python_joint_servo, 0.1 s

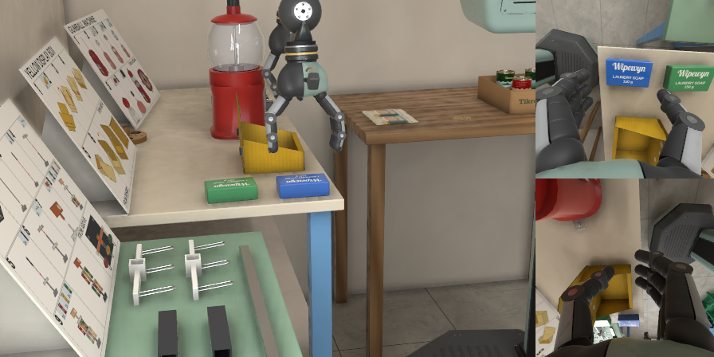R joints 103 32 -110 112 -72 3 -18, 486 -134 123, 4 2 -100, -99 -12 -4, 29, tips 0 -24 145, 23 23 146, 0 23 147, -23 23 146. L joints 108 30 -123 115 -69 4 -1, 454 190 94, -2 12 -99, 99 15 0, 97, tips 0 58 145, 23 -56 147, 0 -57 147, -23 -57 147. Torso joints 719. Base. Camera 456 1525 460, 5 -95 -31, -100 -4 -3
right.servo_j([1.793, 0.562, -1.928, 1.954, -1.250, 0.047, -0.314])
right.gripper.move(0.029)
right.move_thumb(0.000, -0.024, 0.145)
right.move_index(0.023, 0.023, 0.146)
right.move_middle(0.000, 0.023, 0.147)
right.move_ring(-0.023, 0.023, 0.146)
left.servo_j([1.881, 0.532, -2.154, 2.012, -1.206, 0.066, -0.014])
left.gripper.move(0.097)
left.move_thumb(0.000, 0.058, 0.145)
left.move_index(0.023, -0.056, 0.147)
left.move_middle(0.000, -0.057, 0.147)
left.move_ring(-0.023, -0.057, 0.147)
torso.move(0.719)
base.move(0.000, 0.000, 0.000)

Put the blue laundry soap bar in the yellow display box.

right.servo_j([1.793, 0.561, -1.928, 1.953, -1.250, 0.048, -0.315])
right.gripper.move(0.030)
right.move_middle(0.000, 0.022, 0.146)
left.servo_j([1.847, 0.528, -2.167, 1.987, -1.189, 0.038, -0.032])
left.gripper.move(0.101)
left.move_thumb(0.000, 0.061, 0.145)
left.move_index(0.023, -0.059, 0.147)
left.move_middle(0.000, -0.060, 0.147)
left.move_ring(-0.023, -0.060, 0.147)
